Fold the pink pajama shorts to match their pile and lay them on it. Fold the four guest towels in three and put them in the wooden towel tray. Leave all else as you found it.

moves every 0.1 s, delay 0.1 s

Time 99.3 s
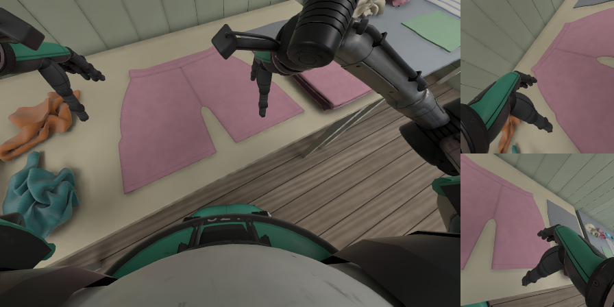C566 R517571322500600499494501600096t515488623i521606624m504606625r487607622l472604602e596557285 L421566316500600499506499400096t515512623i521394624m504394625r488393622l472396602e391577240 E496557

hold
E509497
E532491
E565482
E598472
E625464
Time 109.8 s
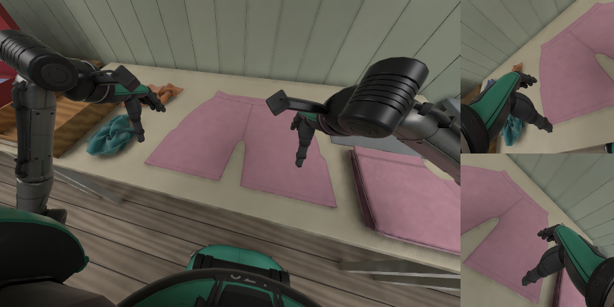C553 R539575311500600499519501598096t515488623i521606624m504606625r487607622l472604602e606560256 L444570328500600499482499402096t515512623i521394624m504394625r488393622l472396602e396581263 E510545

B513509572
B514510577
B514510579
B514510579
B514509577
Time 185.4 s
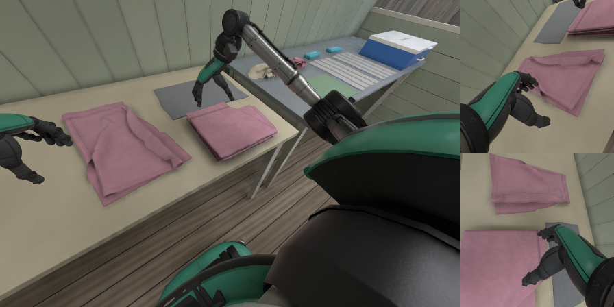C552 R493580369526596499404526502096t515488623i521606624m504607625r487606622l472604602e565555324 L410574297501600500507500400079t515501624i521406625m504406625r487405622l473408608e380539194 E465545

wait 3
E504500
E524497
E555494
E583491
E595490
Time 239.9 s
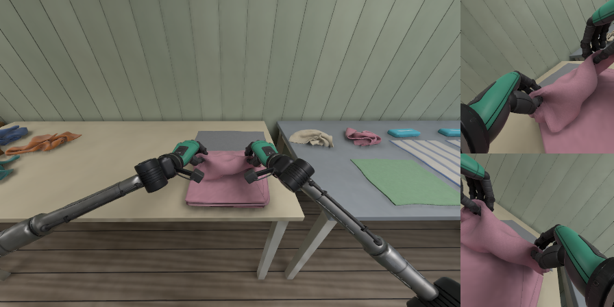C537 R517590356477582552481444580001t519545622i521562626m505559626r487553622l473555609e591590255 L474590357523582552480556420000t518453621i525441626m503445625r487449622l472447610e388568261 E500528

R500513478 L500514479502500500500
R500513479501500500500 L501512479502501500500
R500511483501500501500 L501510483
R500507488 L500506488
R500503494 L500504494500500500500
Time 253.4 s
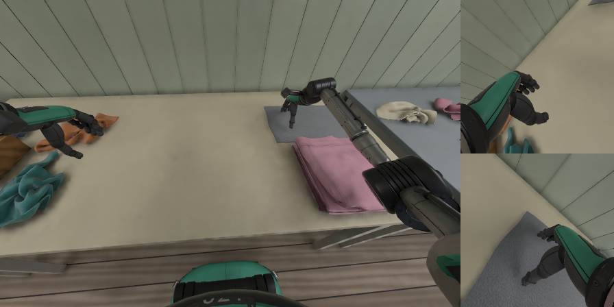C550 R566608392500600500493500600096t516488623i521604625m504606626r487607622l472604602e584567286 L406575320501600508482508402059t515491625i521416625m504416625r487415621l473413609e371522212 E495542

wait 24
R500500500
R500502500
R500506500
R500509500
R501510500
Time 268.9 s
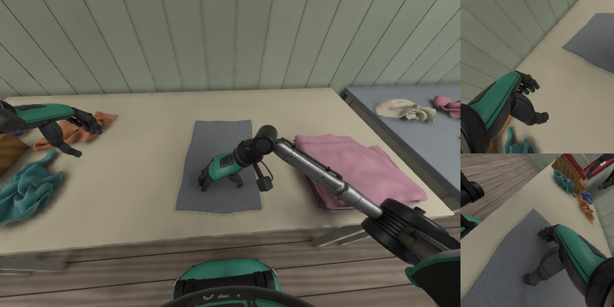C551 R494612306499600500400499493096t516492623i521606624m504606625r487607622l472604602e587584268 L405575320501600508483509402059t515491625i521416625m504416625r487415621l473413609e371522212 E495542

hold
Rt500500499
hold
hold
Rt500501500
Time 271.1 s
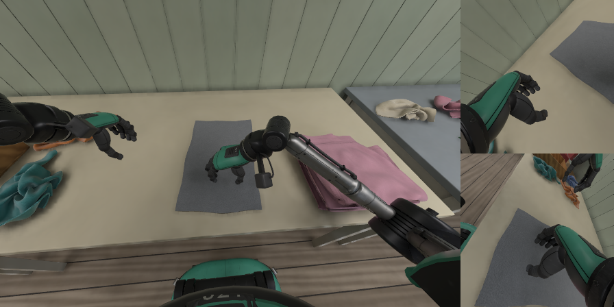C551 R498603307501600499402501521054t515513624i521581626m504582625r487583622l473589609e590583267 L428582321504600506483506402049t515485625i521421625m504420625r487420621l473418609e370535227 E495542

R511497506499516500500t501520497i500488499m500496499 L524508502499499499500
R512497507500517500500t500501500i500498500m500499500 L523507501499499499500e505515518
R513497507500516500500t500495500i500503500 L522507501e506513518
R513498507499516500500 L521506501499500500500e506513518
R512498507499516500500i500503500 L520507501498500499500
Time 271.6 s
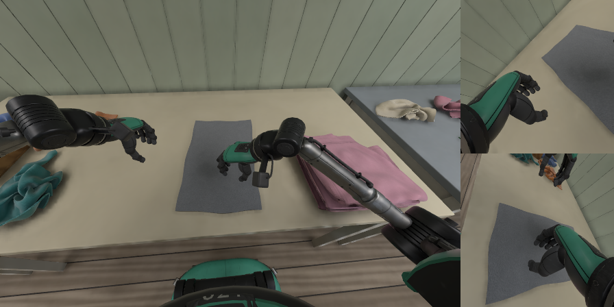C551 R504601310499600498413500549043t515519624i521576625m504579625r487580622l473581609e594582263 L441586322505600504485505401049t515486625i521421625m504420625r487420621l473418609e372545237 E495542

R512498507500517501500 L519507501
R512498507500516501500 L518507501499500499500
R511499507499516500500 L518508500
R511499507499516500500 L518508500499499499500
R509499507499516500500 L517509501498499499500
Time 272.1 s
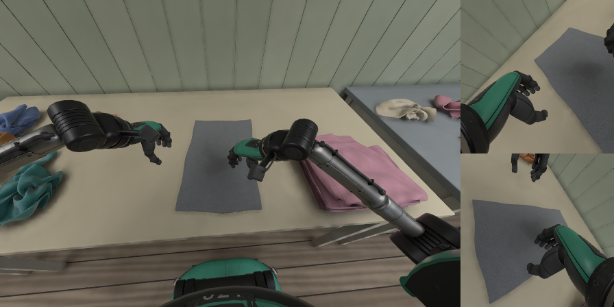C551 R510600314497600497431500573049t515515624i521579625m504580625r487580622l473581609e596583259 L451590322506600501485502401049t515486625i521421625m504420625r487420621l473418609e376551245 E495542

R508500507499516500500 L516511501
R507501506500517500500 L516512501
R506503506500517500500 L516514500
R505506505500516500500 L516517499
R505510506500516501500 L515519499
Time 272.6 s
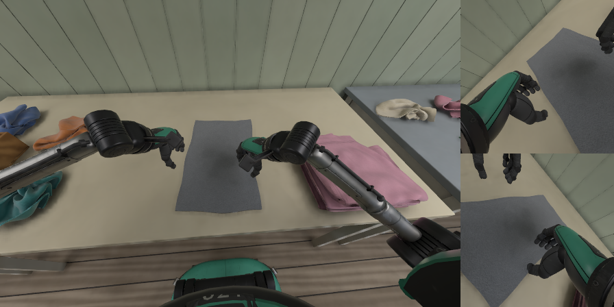C551 R514601318496600497456501590049t515515624i521579625m504580625r487580622l473581609e595585258 L459596322507600500485501401049t515486625i521421625m504420625r487420621l473418609e381558251 E495542

R504514505500516501500 L514520499
R503516505500516500500 L513521499500500500500
R502513504500513500500 L511518499
R502509503500509500500 L507512499
R501505501 L503506499
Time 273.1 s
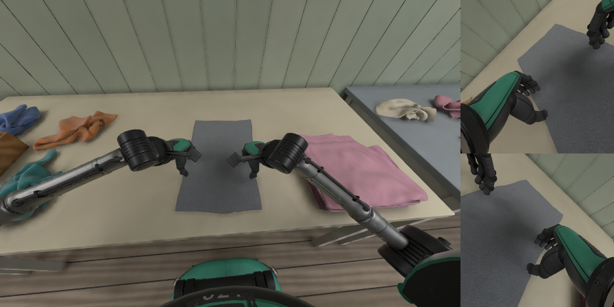C551 R516607320494600498483501598049t515515624i521579625m504580625r487580622l473581609e591589255 L467606322507600499486500401049t515486625i521421625m504420625r487420621l473418609e386565253 E495542

hold
R500500500500500500500
L500500500
R500499500
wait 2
L499499500
hold
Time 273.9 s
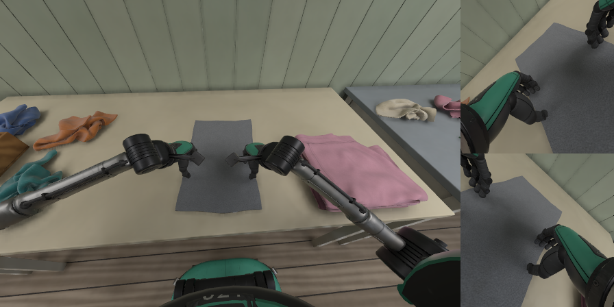C551 R516608321494600498486501599049t515515624i521579625m504580625r487580622l473581609e591589255 L467608322507600499485501401049t515486625i521421625m504420625r487420621l473418609e387566253 E495542

hold
hold
R500502500 L500503500
R500506500 L500507500
R499509500 L501511499499500500500
R499510500501501501500 L501511499
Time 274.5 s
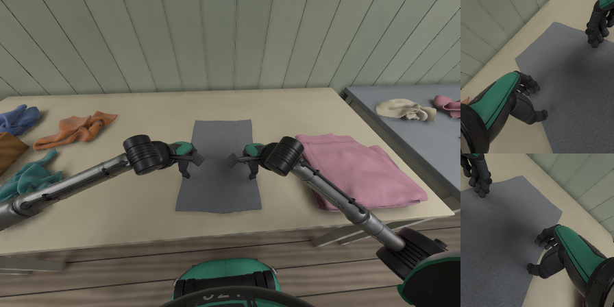C551 R516610321494600498486501599049t515515624i521579625m504580625r487580622l473581609e591589254 L467609322507600499485500401049t515486625i521421625m504420625r487420621l473418609e386566253 E495542

R500508500 L500510499
R500506500 L500507499
hold
R500505500t500499501 L500505500i501499500
R500504500 L500504500m500500501
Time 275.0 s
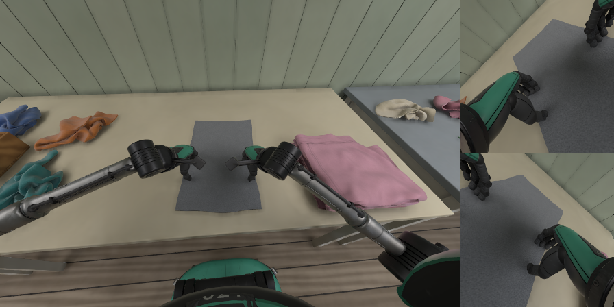C550 R516612322493600500487499599049t515515624i521579625m504579625r487580622l473581609e591590253 L467612322507600499486500401049t515485624i521421625m504420625r487420621l473418609e387567253 E495542

hold
R500503500
L500503499
Rt500501500i500499500r500495500l500496500 Lt500499500i500501500r500505500l500505500
Rt501512498i500494499m500497500r500494500l500494500 Lt501487498i500507499m500503499r500506500l500506500
Rt502523495i499488498m500494499 L499503500t502475495i499513498m500507499
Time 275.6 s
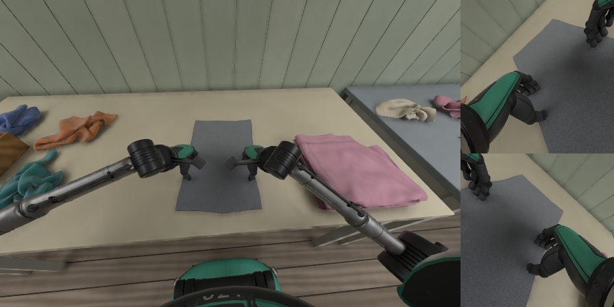C551 R516612321493600499487500599049t515515625i521579625m504579625r487579622l473581609e591590253 L467612322507600499486500401050t515486624i521421625m504421625r487421621l473419609e387567253 E495542

R501503500t502529492i499485497m500492498r500497500l500497500 Lt503469492i499516497m500509498r500504500l500503500
Rt502527491i499484497m500490498r500496500l500496500 Lt502473491i499516497m500511498r500505500l500505500
Rt501512497i500490499m500492500r500494500l500494500 L500502499t501488496i500510498m500509499r500507500l500507500
R500502499t499498503i500498501m500495501r500493500l500493500 L500502499t499502502i500503500m500505501r500507500l500508500
R500503499t499493504m500497501r500493500l500494500 L500503499t499506504i500502501r500506500l500506500
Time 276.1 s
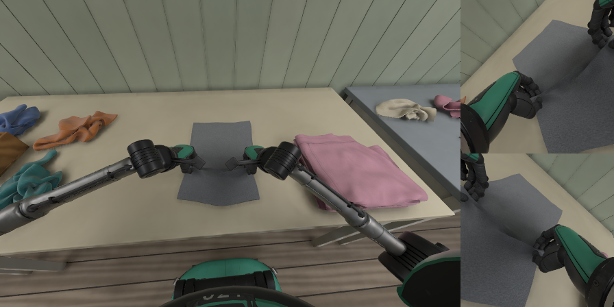C551 R516612321493600500487500599006t517545618i520562623m504569623r487571622l473572609e591590253 L467612322507600499485500401006t517456618i520437623m504432623r487430621l472428609e387567252 E495542

Rt499492504m500497501r500494500l500494500 Lt499508504i500501501r500505500l500505500
Rt499493503i501501501r500495500 Lt499507503m500501501r500505500l500504500
Rt499494502m500499501r500498500l500498500 Lt499506501i500499500r500502500l500502500
Rt499492502i500505501m500502501r500503500l500503500 Lt499509502i500496501m500498501r500497500l500497500
Rt499488502i500508501m500504501r500508500l500508500 Lt499512502i501492501m500495501r500492500l500492500
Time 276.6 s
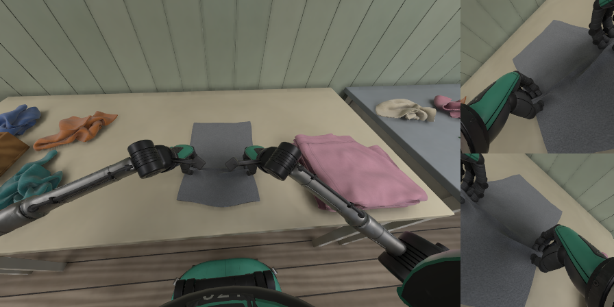C551 R516612321493600500487499599012t516537622i521562624m504566624r487563622l472564609e591590253 L467612322507600500485501401012t516464622i520438624m504435624r487438621l472436609e387567253 E495542

Rt499487502i500509501m500505501r500508500l500509500 Lt499512502i501492501m500494501r500491500l500491500
Rt500488502i500508501l500506500 Lt500511502i501493501m500494502r500493500
Rt500489501i500506501m500504501 Lt500510502i500494501m500495502r501495500
Rt500490501 Lt500509501
Rt499491501i500504500m500503501 Lt500508501r500500501
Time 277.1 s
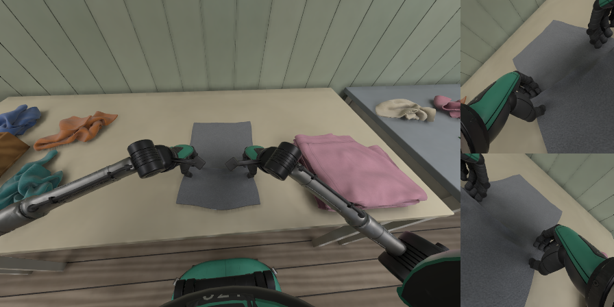C551 R516612321493600500487499599029t515526624i521570625m504570625r487571622l472573609e591590253 L467612322507600499485500401029t515474624i521430625m504430625r487428621l472427609e387567253 E495542

R500503501t499499501i501500500m500501501r500496500l500496500 Lt500498500i500501500m500499501r500506500l500505500
Rt500512498i500494499m500498500r500495500l500494500 L500503500t501487498i500506499m500502500r500508500l500506500
Rt502526493i500486497m500494499 Lt502476494i500512498m500505499r500506500
R501504500t504536486i499481495m500491497 Lt503471490i500515496m500507498
Rt504530486i499483494m500490497r500497500l500497500 L499503499t503473488i499515495m500509497r500503500l500502500
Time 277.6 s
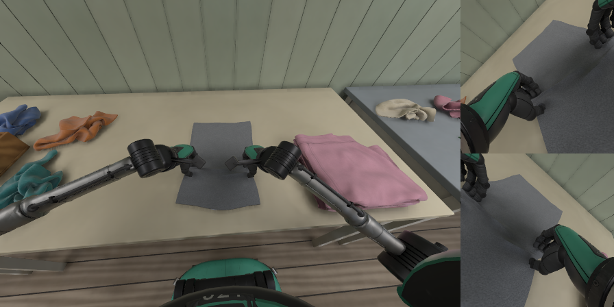C551 R516612321493600500487500599019t516533623i521565624m504569624r487567622l472568609e591590253 L467612322507600499485500401018t516466623i521434625m504432625r488434622l472432609e387567253 E495542

Rt502517493i499489497r500496500l500496500 Lt501485494i499510497m500506499r500503500l500503500
Rt501512495i500491497m500494499r500496500 L499503499t501490497i500508498m500504500r500503500l500503500
Rt501508498i500492499m500495500r500497500l500497500 Lt500495499i500506499r500503500l500503500
R500504500t500503499i500495499m500496500r500497500l500497500 Lt500499500i500505499m500502500r500503500l500503500
Rt499499501i500496500r500497500 L500504499t499502501i500504500m500501501r500503500l500503500
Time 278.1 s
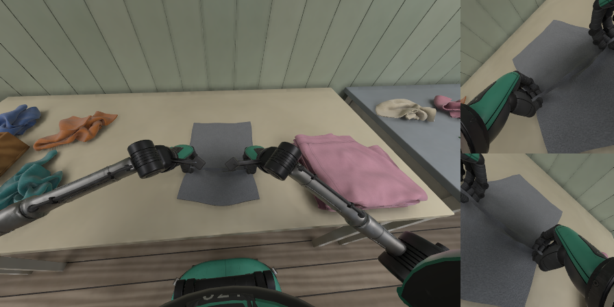C551 R516612321493600500487499599003t517544620i521560624m504564624r487562622l472563609e591590253 L467612322507600499485500401004t516456621i521437624m504437624r488438622l472436609e387567253 E495542

Rt499497502i500498500m500497500r500497500l500497500 Lt499504502i500502500
Rt499495502i500499500m500498500 Lt499505502i500501500m500500501
R501504499 L500504499m500500501r500502500l500501500
Rt499496501
Rt500504499i500497499m500497500r500499500 Lt500496499i500504499m500502500
Rt501515494i500492497m500494499 L499503499t501487495i500508497m500504499
Rt503524489i499487495m501491498 Lt502480491i499512496m500506498l500501500
Rr500499500
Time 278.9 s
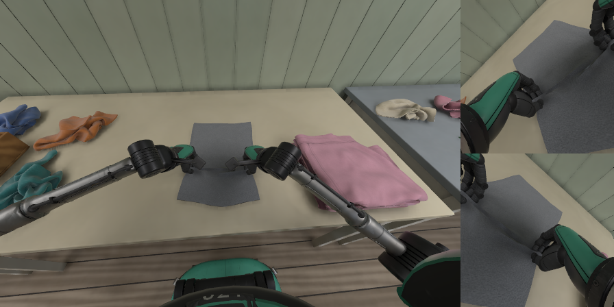C551 R516612321493600500487499599005t516540622i521558624m504562624r487559622l472560609e591590253 L467612322507600499485501401005t516459622i521439624m504439624r488441622l472439609e387567253 E495542

Rt503527486i499485494m500491497r500498500l501499500 L500503499t503475487i499516494m500507498
Rt504528485i500483494m500490497 Lt504473485i500518493m500508497r500501500
Ri500483493r500498500l500498500 L499504499t504472485
R501503500t504528484i499482492m501489496r500498500 Li499519493m501509497r500502500l501501500
Rt504529484i498482492r500497500l500498500 Lt504472484
Ll500502500
R500504500m500489496 Lt504471484i499520492m500509497r500502500
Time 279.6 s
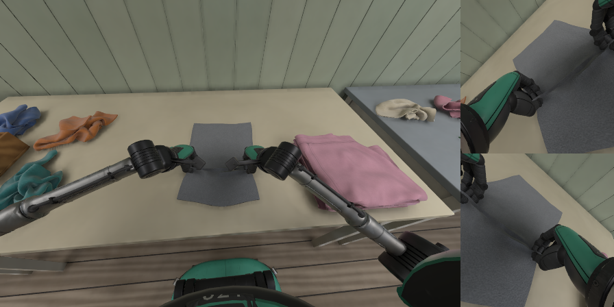C551 R516612321493600500487499599002t516542622i521558624m504561624r487556622l472557609e591590253 L467612322507600500485501401001t516457622i521440625m505440624r488443622l473441609e387567253 E495542

Ri498481492l500499500 L499503499
Li498520492m500510497l500501500
Rt504530484
Rm501489496 Lm500510496
Ri502480492r500499499 Lt504470483i499521492r500501500l500501500
hold
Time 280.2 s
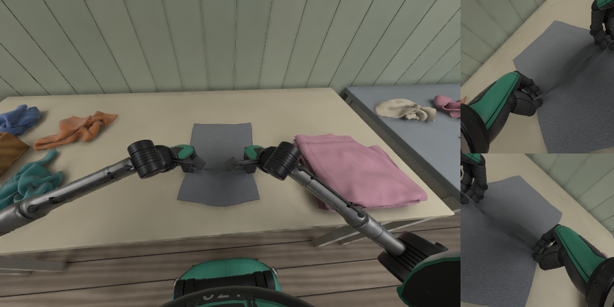C551 R515612321493600500487499599001t514543622i518558625m504560625r487555622l472556609e591590253 L468612322507600500485501401001t516457622i521440625m504441624r488444622l472443609e387567253 E495542

R501501500t505530483m501488495r500498499l500499500 L499500500r500501500
R501494500500500500500 L499493500500500500500m500510496r500501500
R500484502501499500500t504531483l500499500 L499483501501499500500
R500473504502499500500 L499472502502499500500r500501500
R499468504503500500500m500488495 L500468503503499500500t503469483i497521491l500501500
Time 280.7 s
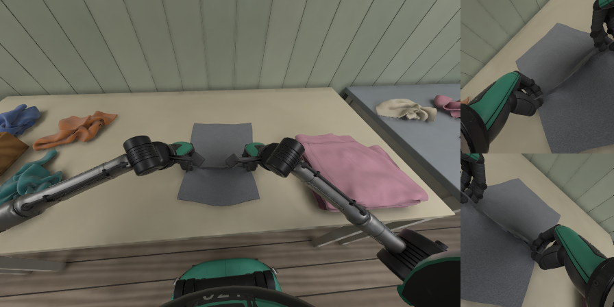C551 R516607321493600501486498599000t517543622i525556625m505560625r487553621l472555609e591589254 L467607322507600500486501401001t517457622i523440625m504442625r488445622l472444609e387566253 E495542

R499469505503500500500i495481491l500499500 L500468504504500500500m501510496
R499470506503499500500t503531482m500487495r500499500 L500469505504500499500
R500470508504499500500 L499469507504499499500t505469482i501522491r500501500
R500470510505499501500 L499470509505499500500m501511495
R499470511506499501500i495480491 L500470510505499500500e500490508
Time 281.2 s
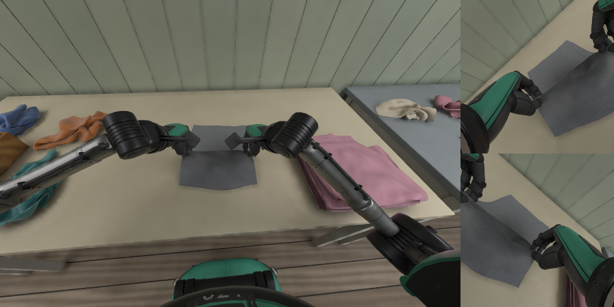C551 R515591325492599507485492599000t517543622i525556625m504559626r487552621l472554609e588588261 L467591325508599508487509401001t516457622i520440625m504441625r488446622l472445609e386563255 E495542

R499470513506500501500 L499471511505499499500m500511495
R499471514505500501500 L498471513505499499500
R499472515505499501500r500499500l500499500 L498472514506500499500
R499472516505499501500t507531483i504478491 L499472514506500500500
R499472516506499501500 L499471515505499500500
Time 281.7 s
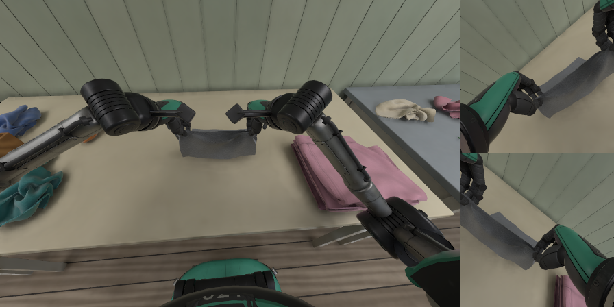C551 R515576333490598517484482597000t512543622i516558625m503559626r487552621l472553609e585584270 L467576332509598518488519402001t517457622i522440626m504442625r488447622l472445609e387559260 E495542

R499472516506499501500 L499472515505499499500
R499472517505499501500t507532482m501487494 L498472515506499499500
R499472517505500501500 L498472515506499499500
R499473516506500501500 L499473516506499499500
R499473516506499501500i502477490 L499473516505499500500l500501500
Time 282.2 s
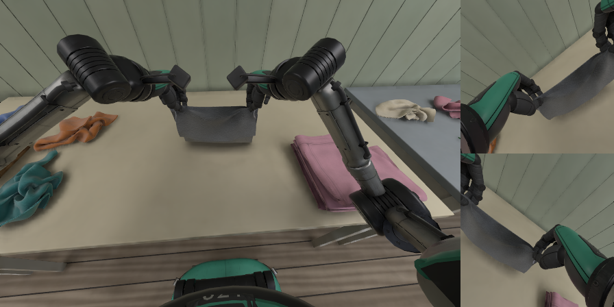C551 R514561343489596526483472595000t513543622i517558626m504559626r487551621l472553609e581579278 L466561341510596527490528405001t517456622i522440626m504442625r488447622l472445609e389556265 E495542

R499473517505499501500e496486515 L499473515505500500500e504489510
R499473517505499501500t506532482r500499500l500499500 L498473515505499500500
R498473517505499501500 L498474516505499499500
R498473517505499502500m501487494 L499473516505499499500
R499474518505500502500 L499474517505499500500
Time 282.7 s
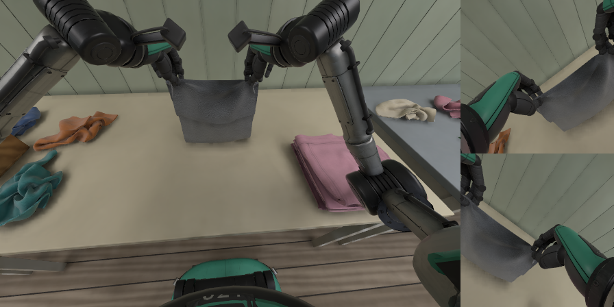C551 R513547352487593534482464591000t516544622i522557626m504558626r487550621l472552609e578572285 L465547350510593536492536407001t517456622i522440626m504441625r488447622l472446609e392551270 E495542

R499475519505500501500 L498474517505499500500
R498475519505499501500 L498474517505499499500
R498474519505499501500 L498474518505499499500
R499474520505499501500 L498476519505499500500
R499475520505499501500 L499475519505500500500
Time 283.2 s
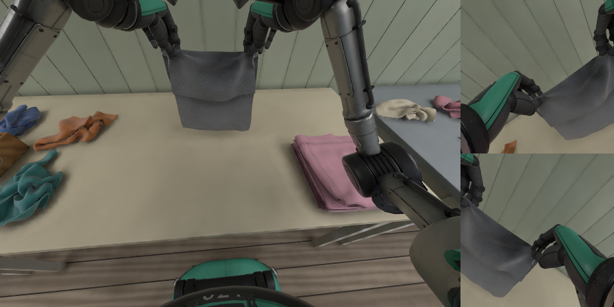C551 R512534363485590542482456588000t516544622i523557626m505558627r487550621l472552609e574565292 L465533360510590543494544410001t517456622i522439626m504441625r488447622l472446609e397546276 E495542

R499479518504500501500 L499478516505500500500
R499484513503500501500 L499484512504499499500
R499490507 L499490507
R499495503502500500500
L500498500
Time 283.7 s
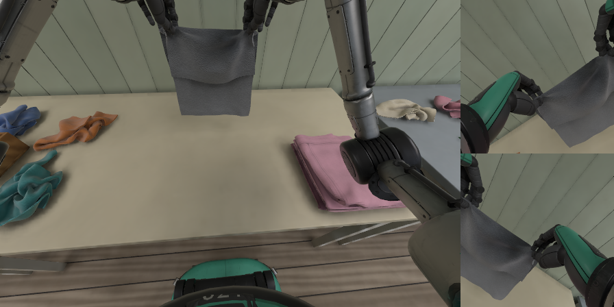C551 R512525370483587546482452586000t516544622i523557626m505558627r487550621l472552609e571559295 L464525367510587548495549413000t517456622i522439626m504441625r488447622l472446609e400543280 E495542

hold
hold
hold
hold
hold
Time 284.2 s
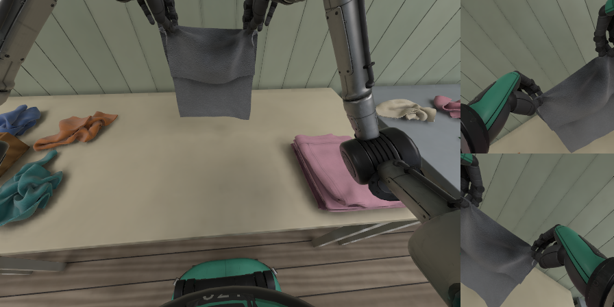C551 R512525370483587547482451585000t516544622i523557626m505558627r487550621l472552609e571559295 L464525367510587549495549413000t517456622i522439626m504441625r488447622l472446609e400543280 E495542

hold
hold
E505488
E513468
E520451
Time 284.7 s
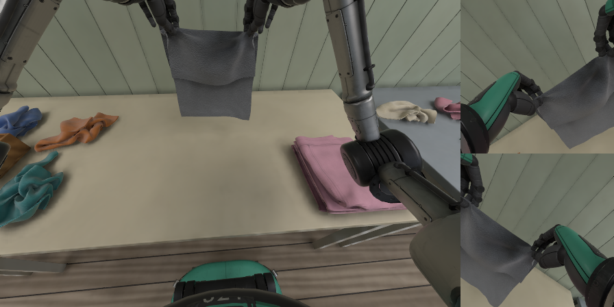C549 R513526370484587547482451585000t516544622i523557626m505558627r487550621l472552609e571559294 L465525367511587548494549413000t517456622i522439626m504441625r488447622l472446609e401543280 E496541

E520452
hold
hold
hold
hold
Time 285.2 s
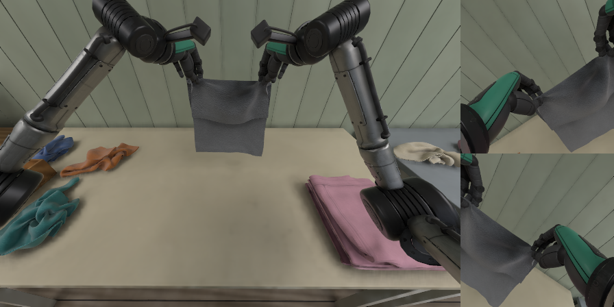C539 R524529366487587548489451586000t516544622i523557626m505558627r487550621l472552609e576563286 L476529367514587547487549414000t517456622i522439626m504441625r488447622l472446609e405547285 E500530

hold
hold
hold
hold
hold
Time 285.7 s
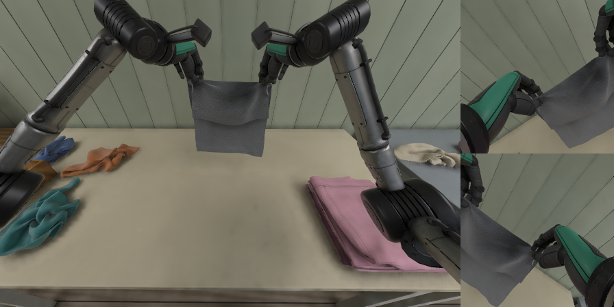C539 R524530366487587548489451586000t516544622i523557626m505558627r487550621l472552609e576563286 L476529367515587547487549414000t517456622i522439626m504441625r488447622l472446609e405547285 E500530

hold
hold
hold
hold
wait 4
R500497497 L500497498
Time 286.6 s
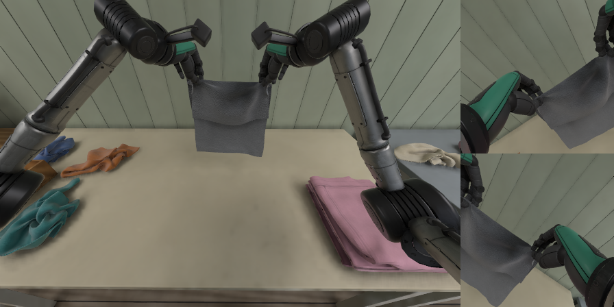C539 R524530366487587548489451586000t516544622i523557626m505558627r487550621l472552609e576563286 L476529367515587547487549414000t517456622i522439626m504441625r488447622l472446609e405547285 E500530

R500494495 L500495495
R500491493 L500492492
R500490491 L500490491501500500500
R500489490501500501500 L500489491e497493499
R500489490 L500490491
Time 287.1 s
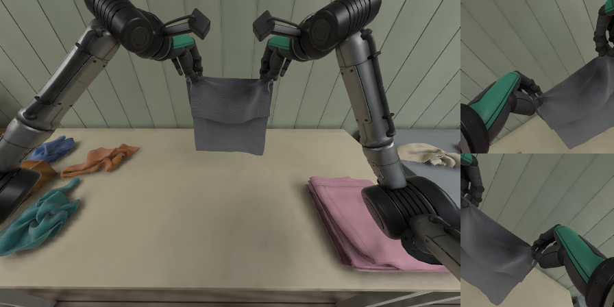C539 R524526363487587548489451586000t516544622i523557626m505558627r487550621l472552609e576562287 L476526364515586548487550414000t517456622i522439626m504441625r488447622l472446609e405546285 E500530

R500491492 L500492493500501501500
R500494495 L500494495
R499497498 L500497497500500500500
hold
hold
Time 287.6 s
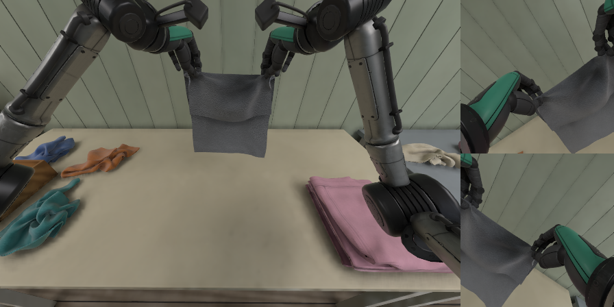C539 R524523360487586549489450586000t516544622i523557626m505558627r487550621l472552609e576561287 L476523361514586548486550414000t517456622i522439626m504441625r488447622l472446609e404544285 E500530

hold
hold
hold
hold
hold
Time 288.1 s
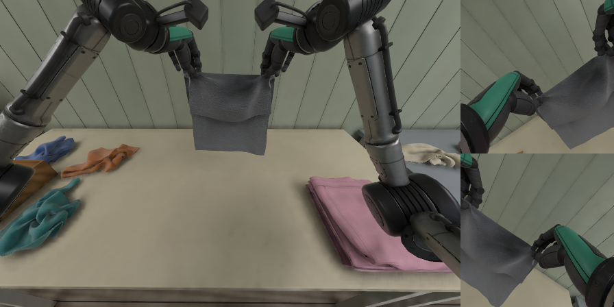C539 R524523360487586549489450586000t516544622i523557626m505558627r487550621l472552609e576561287 L476523361514587548486550414000t517456622i522439626m504441625r488447622l472446609e404544285 E500530

B500501500
B500504500
R500499499 L500499500 B499508500
B498512500
B497516500
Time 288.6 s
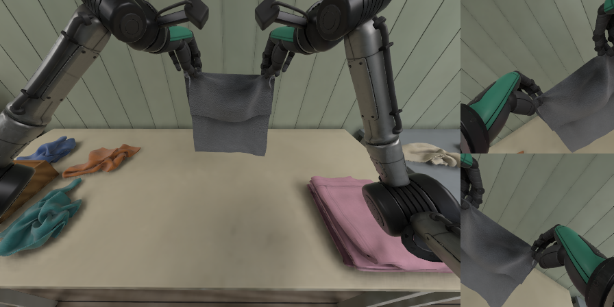C539 R524523360487586549490450586000t516544622i523557626m505558627r487550621l472552609e576561287 L476523361514587548486550414000t517456622i522439626m504441625r488447622l472446609e404544285 E500530

B497519500
B497523500
B496527499
B496530499
B495533500
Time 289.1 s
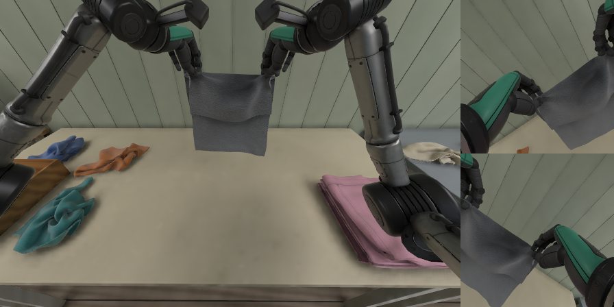C539 R524523360487586549489450586000t516544622i523557626m505558627r487550621l472552609e577561287 L476523361514587548486550414000t517456622i522439626m504441625r488447622l472446609e405544285 E500530

B495537500
B494540499
B494543499
B493546500
B493549500
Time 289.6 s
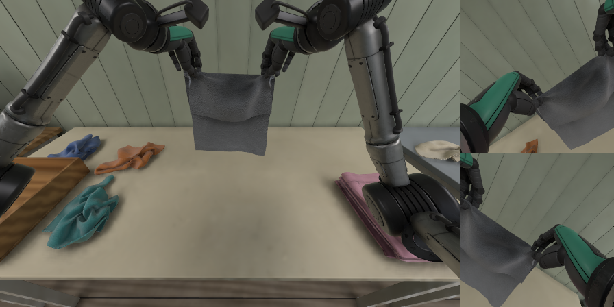C539 R524523360487586549489450586000t516544622i523557626m505558627r487550621l472552609e578561288 L476523361514587548486550414000t517456622i522439626m504441625r488447622l472446609e406544286 E500530

B492551499
B492553499
B492555499
B492557500
B491559500
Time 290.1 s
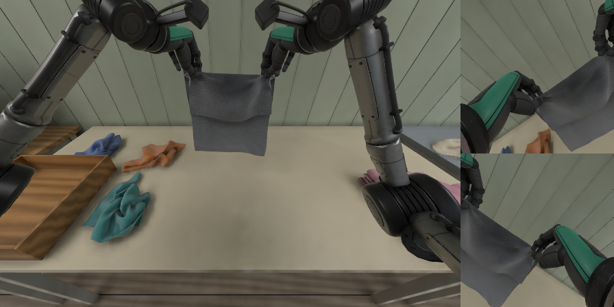C539 R524523360487586549489450586000t516544622i523557626m505558627r487550621l472552609e579561288 L476523361514587548486550414000t517456622i522439626m504441625r488447622l472446609e407544286 E500530

B491561499
B491562499
B491563499
B490564499
B490565499
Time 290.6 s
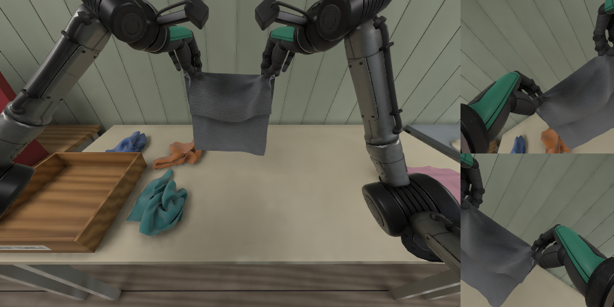C539 R524523360487586549489450586000t516544622i523557626m505558627r487550621l472552609e580561288 L476523361514587548486550414000t517456622i522439626m504441625r488447622l472446609e407544286 E500530

B490565500
B491565500
B491565499
B490565499
B490565499
